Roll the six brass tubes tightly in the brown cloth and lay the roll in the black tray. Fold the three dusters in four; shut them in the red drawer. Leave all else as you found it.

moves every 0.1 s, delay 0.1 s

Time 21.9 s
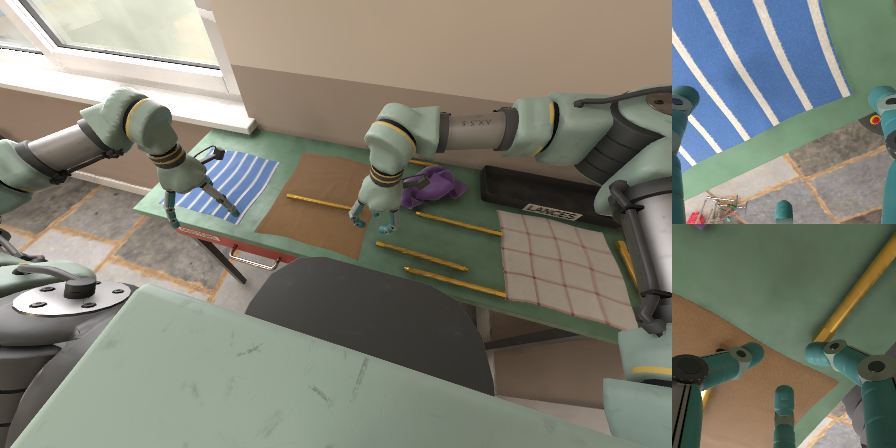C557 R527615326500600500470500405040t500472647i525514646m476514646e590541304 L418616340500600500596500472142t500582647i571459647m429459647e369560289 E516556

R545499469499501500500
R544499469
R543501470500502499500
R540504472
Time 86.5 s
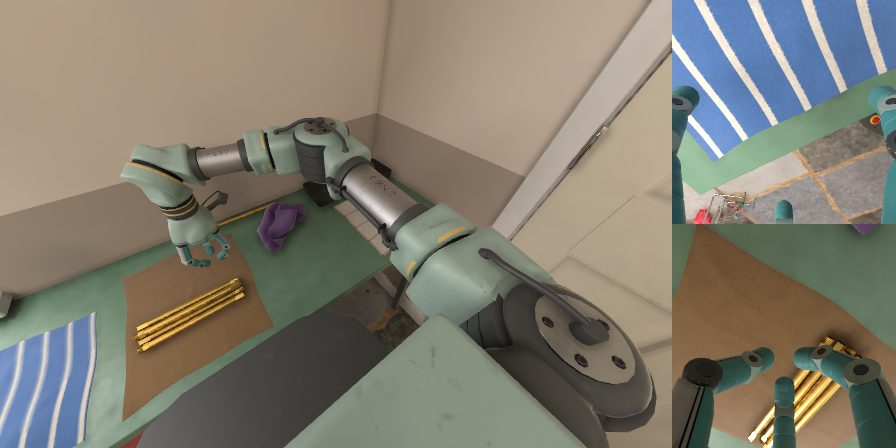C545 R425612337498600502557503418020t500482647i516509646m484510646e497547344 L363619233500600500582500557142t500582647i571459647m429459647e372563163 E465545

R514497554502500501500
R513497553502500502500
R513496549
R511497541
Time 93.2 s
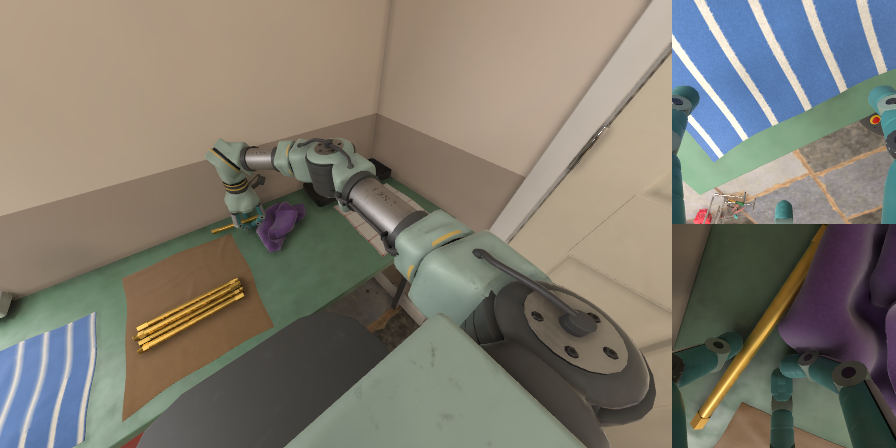C545 R433627375496600506557507418022t500455646i506501642m494501643e500558344 L363619231500600500582500558142t500582647i571459647m429459647e373563161 E465545

Rt500509498i484494493m516494492
Rt500509498i481493491m519493491
Rt500509498i479493489m521493489
Rt500508499i478493488m523493488
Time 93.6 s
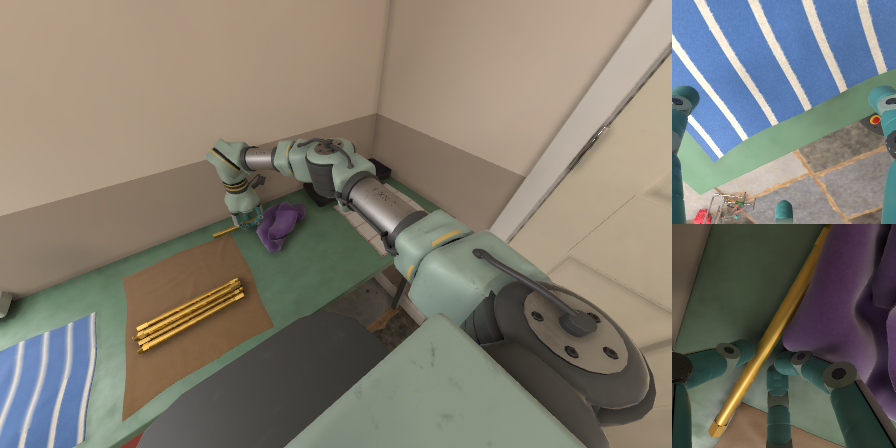C545 R433627375496600506557507418015t500466644i505496644m495496644e500558344 L363619231500600500582500558142t500582647i571459647m429459647e373563161 E465545

R501499500t500510502i511513501m489513501
Rt500508504i512514502
R500499500t500509503i511513501
R500499500t500506502i510509502m489509502
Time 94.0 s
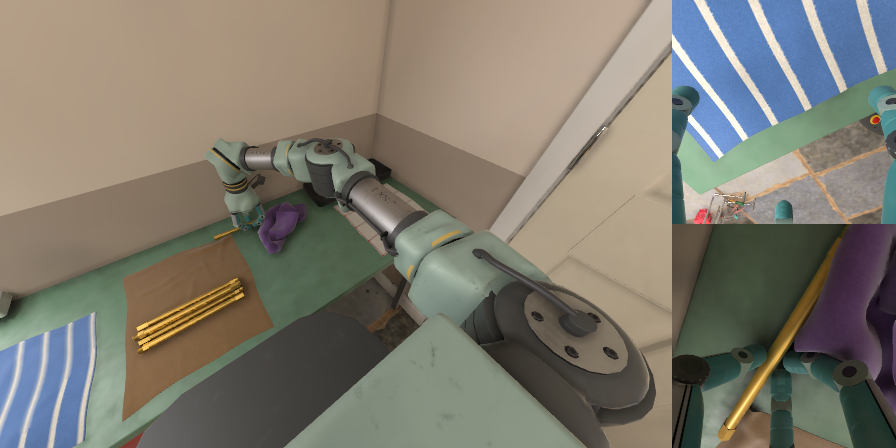C545 R433627375496600506557507418017t500476647i512505646m489505645e500558344 L363619231500600500582500558142t500582647i571459647m429459647e373563161 E465545

R500499501
Rt500503500
Rt500501499
R501499500t500500499
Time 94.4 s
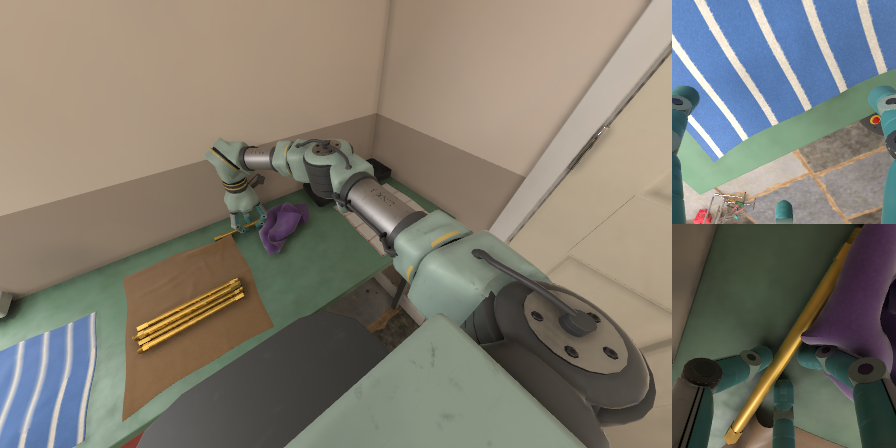C545 R432627375496600506557507418026t500480648i519511647m481511647e499558344 L363619231500600500582500558142t500582647i571459647m429459647e373563161 E465545

R501499501t500499499i501500500
Rt500498499
R501500501t500497500
hold
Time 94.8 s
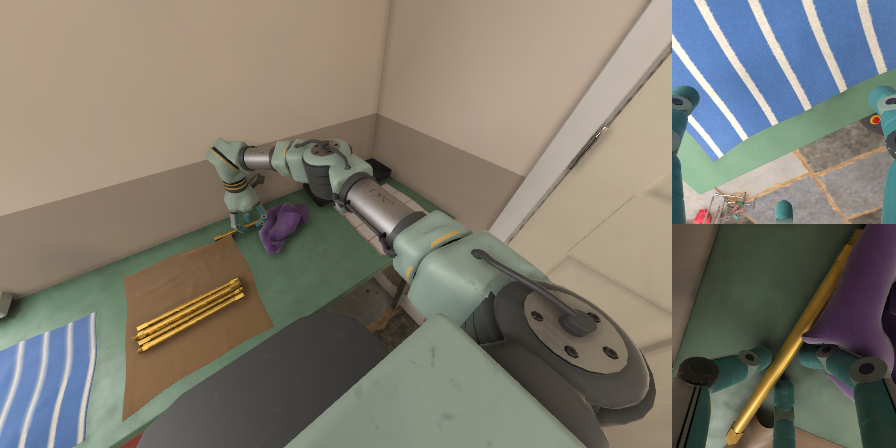C545 R432627376496600506557507418028t500479647i519511647m481511647e498558344 L363619231500600500582500558142t500582647i571459647m429459647e373563161 E465545

R500500501m499500500
hold
R500500501
R500500501
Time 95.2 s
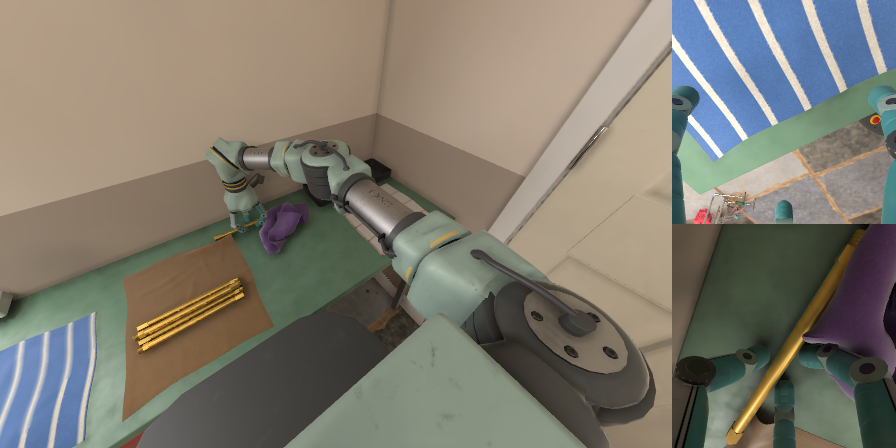C545 R432627376496600506557507418029t500477647i520512647m481512646e497558343 L363619231500600500582500558142t500582647i571459647m429459647e372563161 E465545

hold
R500500502
hold
R500500502
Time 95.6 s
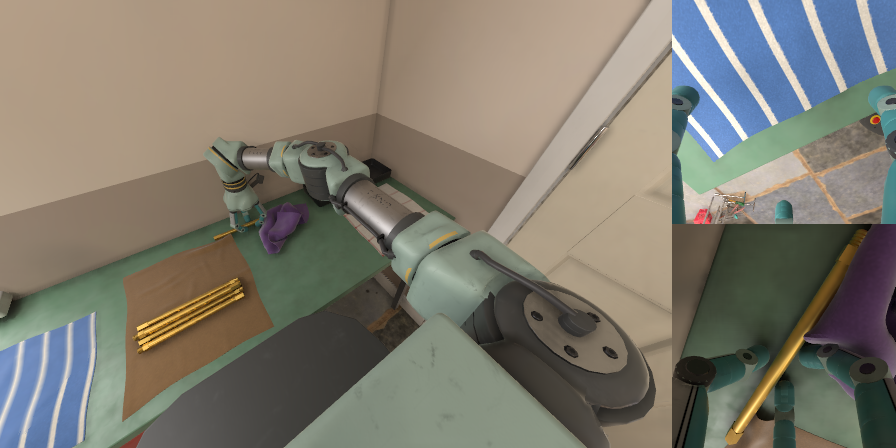C545 R431627377496600505557507418029t500477647i519512646m480512646e497558343 L363619231500600500582500558142t500582647i571459647m429459647e372563161 E465545

hold
R500500502m499499500
Ri501499500
hold
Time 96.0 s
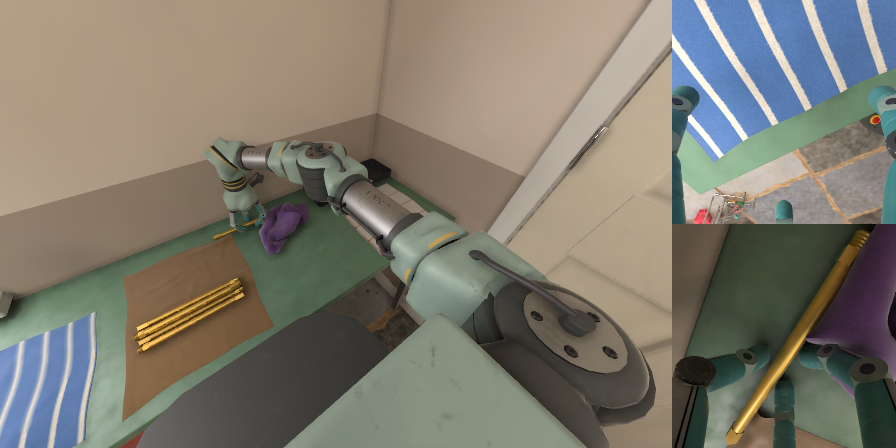C545 R431628379496600505556507418029t500477647i519512646m480512646e496559344 L363619233500600500582500557142t500582647i571459647m429459647e372563163 E465545

R501500501
R500500502
Rm499499501
R500500502
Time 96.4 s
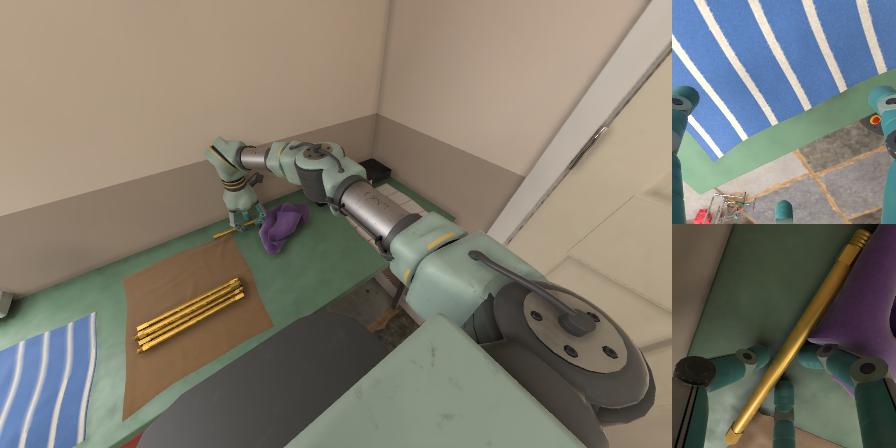C545 R430627378496600505557507418029t500477647i519511646m480512646e495559342 L363618231500600500582500558142t500582647i571459647m429459647e372563161 E465545

hold
R501500502i501500501
R501500502
R500500502
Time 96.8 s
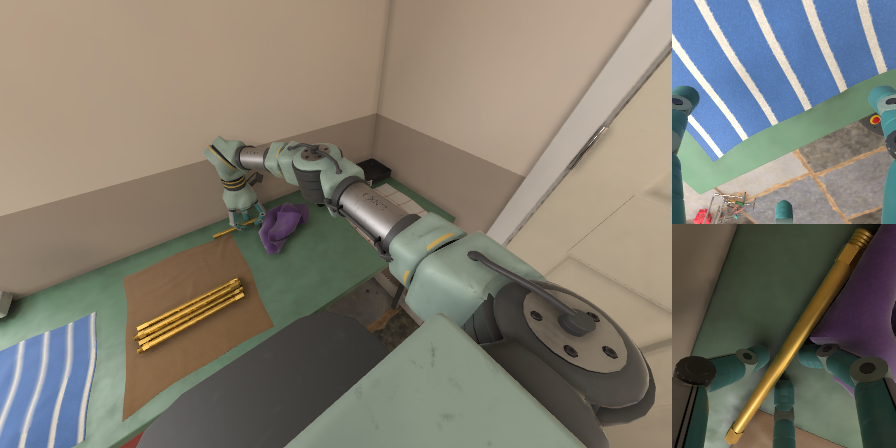C545 R431628380496600505556507418029t500477647i520511647m481511647e494559343 L363619233500600500582500557142t500582647i571459647m429459647e372563163 E465545

R500500502
hold
R500500501
R500501501
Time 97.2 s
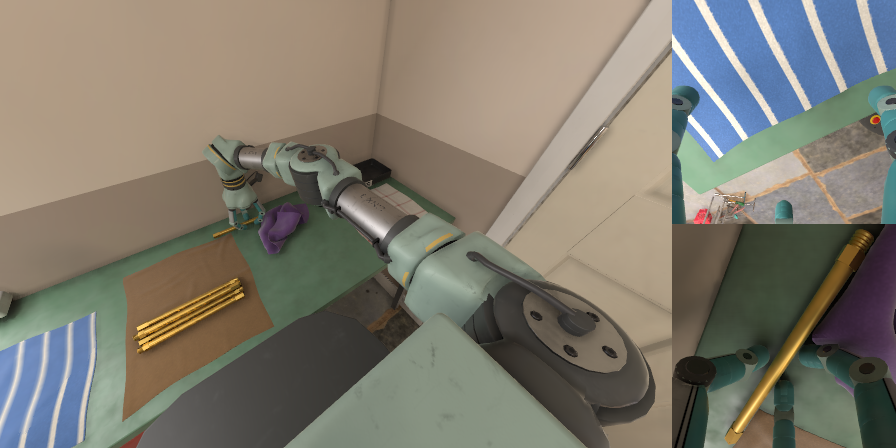C545 R430627381496600505556506418029t500477647i520511647m480511647e493559342 L363619233500600500582500557142t500582647i571459647m429459647e372563164 E465545

R500501502m498499500
hold
R501501502
hold
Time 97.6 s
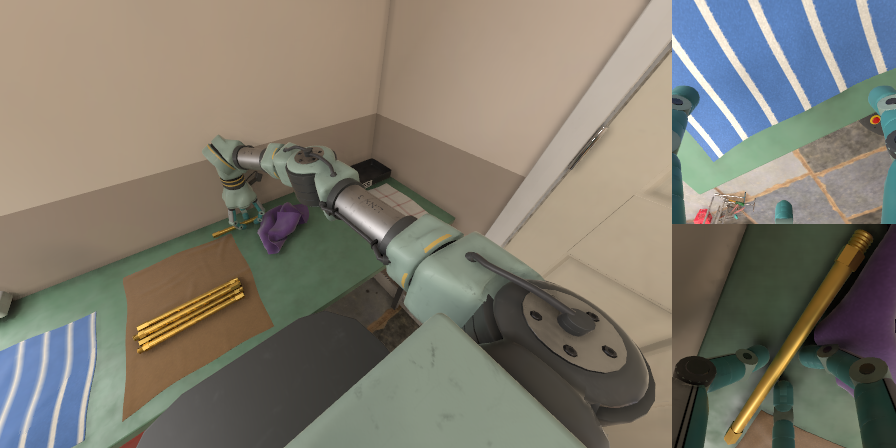C545 R430628382497600505556506418030t500477647i519512647m480511647e492559341 L363619233500600500582500557142t500582647i571459647m429459647e371563164 E465545

R501500501
Rm500500501
hold
hold
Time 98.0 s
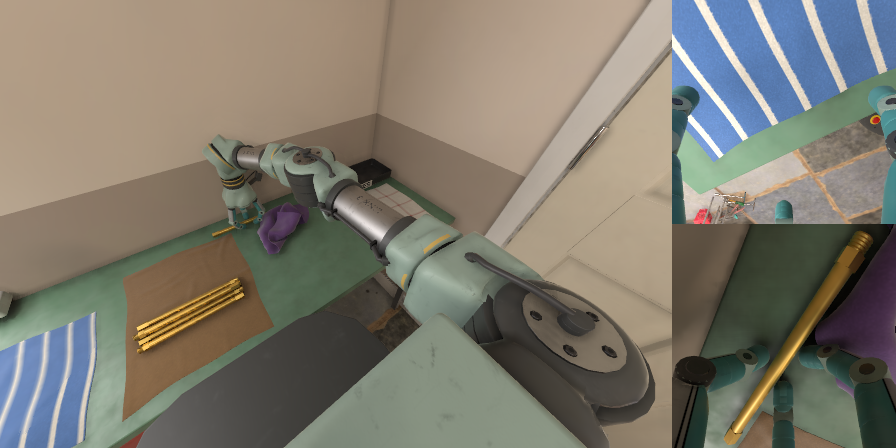C545 R430627382496600505556506418030t500477647i520512647m480511647e491560340 L363619233500600500582500557142t500582647i571459647m429459647e372563164 E465545

Rt500505500i497497500m504498500
Rt500506500i495497500m505497500
R502501500t500506500m505497500
Rt500501500i495497500m505497500
Ri495497499m505497499
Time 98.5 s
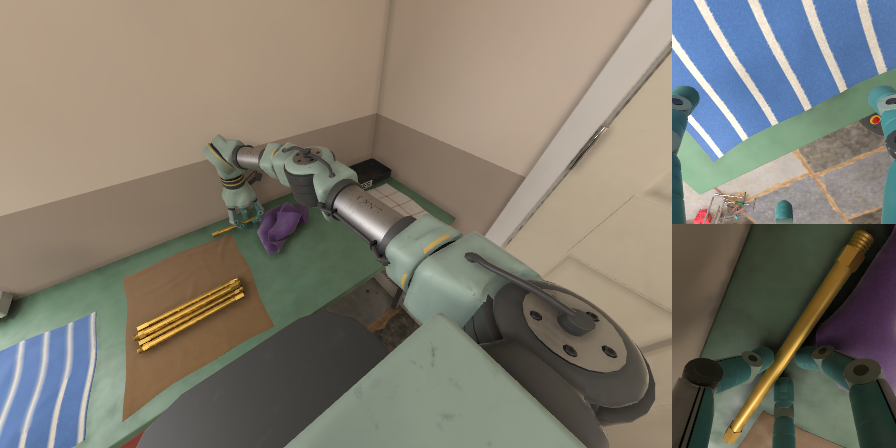C545 R430627382496600505556507418022t500482647i516510647m483510647e491560340 L363619233500600500582500557142t500582647i571459647m429459647e372563164 E465545

Rt500500499i495496499m506497499
Ri495496499m505497499
Ri495497500m505497500
Ri495497500m504497500
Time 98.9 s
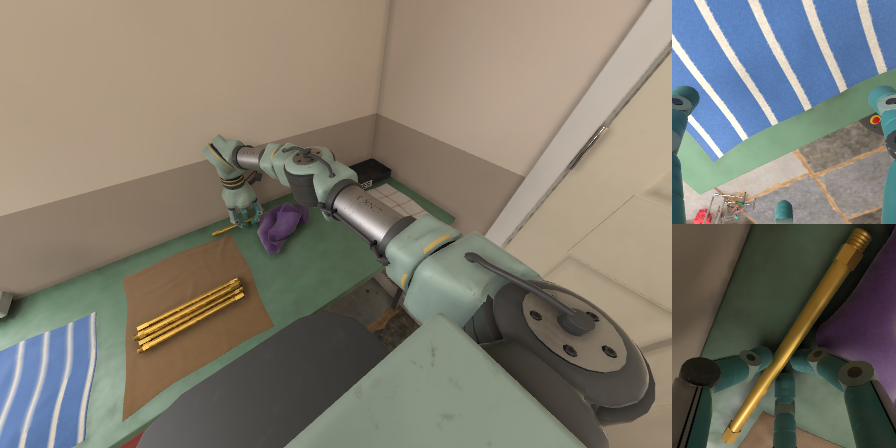C545 R430628382496600506556507418016t500480647i512508647m488508647e491560340 L363619233500600500582500557142t500582647i571459647m429459647e372563164 E465545

Ri495497500m504496500
Ri495496499m505496499
Ri495496499m505496499
Ri495496499m505496499
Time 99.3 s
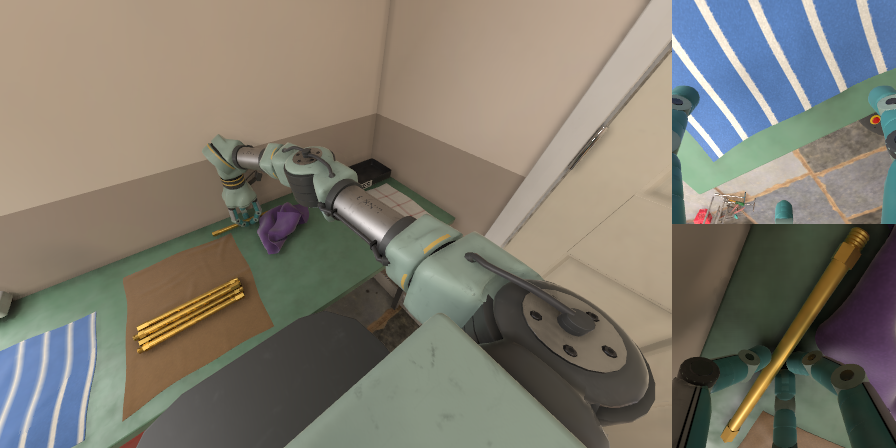C545 R430627382496600506556507418012t500479647i508506647m492506647e491560341 L363619233500600500582500557142t500582647i571459647m429459647e371563164 E465545

Rt500508497i493494495m507494495
Ri493494495
Rt500509497i492494495m507494495
R502501498
hold
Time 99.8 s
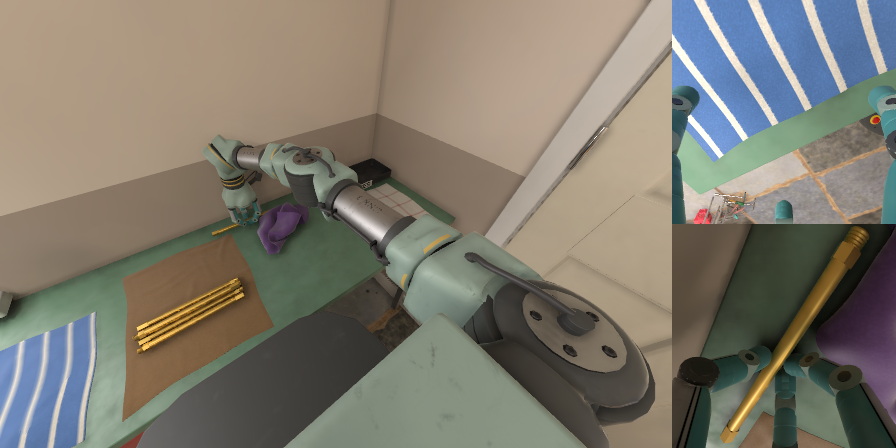C545 R430628382496600506556507418009t500479647i506505647m494505646e491560340 L363619233500600500582500557142t500582647i571459647m429459647e372563164 E465545

hold
hold
R502501497
hold
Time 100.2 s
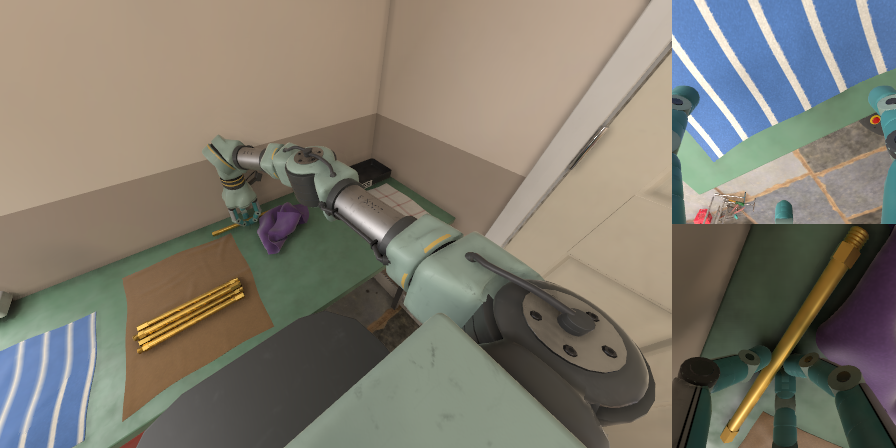C545 R429627380496600506557507418009t500479647i506505647m494505646e491559339 L363618231500600500582500558142t500582647i571459647m429459647e372563161 E465545

hold
hold
hold
R500499497
R498496496
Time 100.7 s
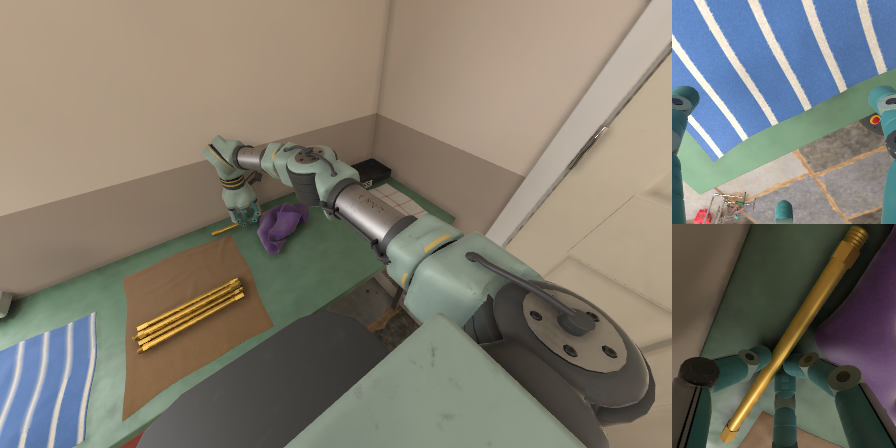C545 R429627380496600506557507418008t500479648i506505647m494505646e491559339 L363618231500600500582500558142t500582647i571459647m429459647e372563161 E465545

R495492494
R493487493
R491484492
R491483491
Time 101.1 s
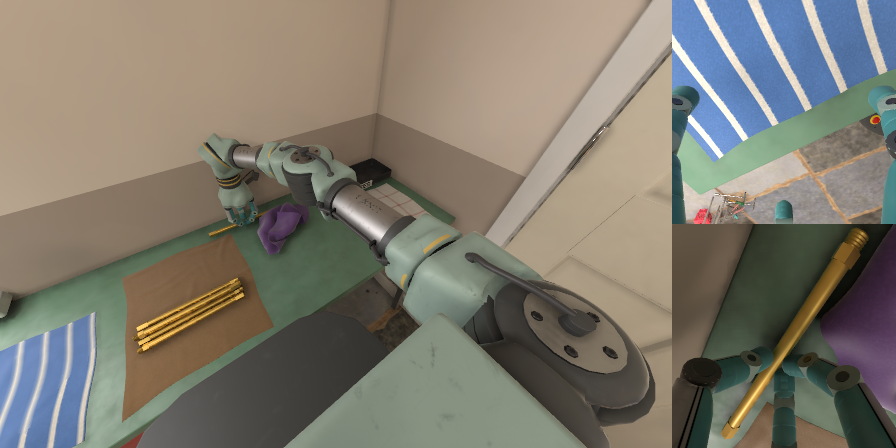C545 R427625378496600506557507418006t500481647i506504646m493504646e490558338 L363619231500600500582500558142t500582647i571459647m429459647e373563161 E465545

R491484490
R491484489
R491484489
R491484489
